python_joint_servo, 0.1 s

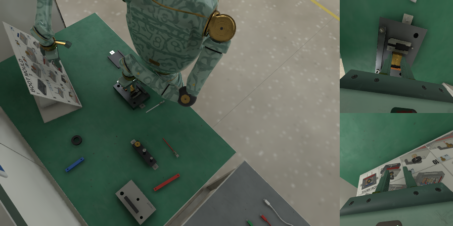R joints 32 81 -45 113 102 -92 104, 358 -430 114, 0 0 -100, 73 69 0, 36. L joints 50 3 -84 103 91 -127 28, 279 -60 58, -1 0 -100, 94 -34 -1, 24. Torso joints 371. Base. Camera 810 312 1162, -41 -11 -90, -45 89 10
right.servo_j([0.557, 1.409, -0.787, 1.974, 1.785, -1.603, 1.818])
right.gripper.move(0.036)
left.servo_j([0.868, 0.045, -1.467, 1.799, 1.586, -2.221, 0.496])
left.gripper.move(0.024)
torso.move(0.371)
base.move(0.000, 0.000, 0.000)

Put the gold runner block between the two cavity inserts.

left.servo_j([0.863, 0.044, -1.467, 1.794, 1.580, -2.215, 0.489])
left.gripper.move(0.000)
